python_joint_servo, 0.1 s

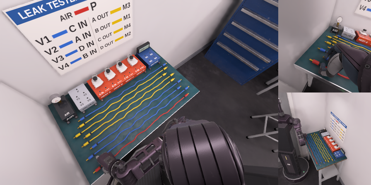R joints -24 18 -25 117 -35 -66 105, 323 -149 832, 37 24 -90, 55 -83 0, 8, tips 14 24 90, 15 53 90, 5 36 63, -8 34 56, -18 32 50. Torso joints 796. Base. Camera 168 -174 1525, -8 -44 -89, -99 10 4
arm.servo_j([-0.422, 0.307, -0.442, 2.044, -0.618, -1.146, 1.833])
arm.gripper.move(0.008)
arm.move_thumb(0.014, 0.024, 0.090)
arm.move_index(0.015, 0.053, 0.090)
arm.move_middle(0.005, 0.036, 0.063)
arm.move_ring(-0.008, 0.034, 0.056)
arm.move_little(-0.018, 0.032, 0.050)
torso.move(0.796)
base.move(0.000, 0.000, 0.000)

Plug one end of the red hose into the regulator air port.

arm.servo_j([-0.371, 0.262, -0.453, 1.922, -0.646, -1.092, 1.862])
arm.gripper.move(0.010)
arm.move_thumb(0.014, 0.023, 0.090)
arm.move_index(0.014, 0.055, 0.091)
base.move(0.000, 0.000, 0.001)
